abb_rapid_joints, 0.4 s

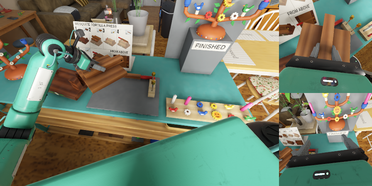R joints 64 99 -12 134 -97 87 54, 413 -464 476, 83 -21 -51, -28 -96 -5, 110. L joints 54 24 -37 108 -112 89 -7, 605 38 202, 26 -60 -76, -92 -39 -1, 40. Torso joints 617. Base. Camera 126 -23 560, 58 -18 -80, -29 -96 0
T_ROB_R: MoveAbsJ [63.7,99.2,-12.4,133.5,-97.4,86.9,54.0], vmax, fine, tool0;
T_ROB_R: g_MoveTo 110.0;
T_ROB_L: MoveAbsJ [53.6,23.6,-36.8,108.0,-112.5,89.5,-7.4], vmax, fine, tool0;
T_ROB_L: g_MoveTo 39.8;
Set_torso [617.1];
Set_base [0.0,0.0,0.0];

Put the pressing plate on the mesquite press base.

T_ROB_R: MoveAbsJ [64.2,99.7,-13.2,133.7,-97.2,86.3,54.0], vmax, fine, tool0;
T_ROB_L: MoveAbsJ [52.6,25.9,-34.8,110.7,-122.0,90.1,6.2], vmax, fine, tool0;
T_ROB_L: g_MoveTo 29.8;
Set_torso [618.2];
Set_base [0.0,-0.1,0.0];
